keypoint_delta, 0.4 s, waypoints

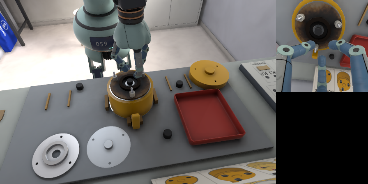R -21 337 397, 0 100 -1, 98 0 -19, 32, tips 0 -24 147, 21 12 146, -21 12 146. Base. Camera 518, -2 74 67, 100 2 0

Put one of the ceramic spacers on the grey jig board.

R524526548500501509505500492t500501500i500500500m500501500 B500500500
